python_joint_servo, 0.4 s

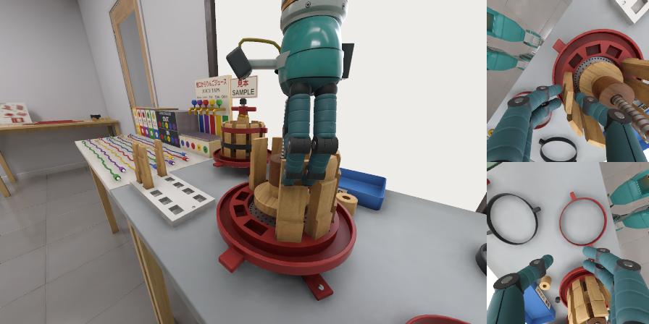R joints 100 63 -72 118 103 -90 -69, 386 -144 214, 0 0 -100, -82 57 0, 44, tips 0 -31 145, 12 30 146, -12 30 147. L joints 104 51 -81 111 -78 83 104, 391 70 175, -3 -1 -100, 92 40 -3, 19, tips 0 19 145, 12 -17 147, -12 -17 147. Torso joints 478. Base. Head 27 20. Camera 191 42 253, 84 43 -34, 45 -89 0
right.servo_j([1.738, 1.107, -1.252, 2.053, 1.803, -1.570, -1.211])
right.gripper.move(0.044)
right.move_thumb(0.000, -0.031, 0.145)
right.move_index(0.012, 0.030, 0.146)
right.move_middle(-0.012, 0.030, 0.147)
left.servo_j([1.808, 0.884, -1.407, 1.936, -1.358, 1.441, 1.823])
left.gripper.move(0.019)
left.move_thumb(0.000, 0.019, 0.145)
left.move_index(0.012, -0.017, 0.147)
left.move_middle(-0.012, -0.017, 0.147)
torso.move(0.478)
base.move(0.000, 0.000, 0.000)
head.move(0.470, 0.346)

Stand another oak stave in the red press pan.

right.gripper.move(0.045)
right.move_thumb(0.000, -0.032, 0.145)
right.move_index(0.012, 0.031, 0.146)
right.move_middle(-0.012, 0.031, 0.147)
left.servo_j([1.842, 0.900, -1.381, 1.938, -1.321, 1.476, 1.814])
left.gripper.move(0.023)
left.move_thumb(0.000, 0.022, 0.145)
left.move_index(0.012, -0.020, 0.146)
left.move_middle(-0.012, -0.020, 0.147)
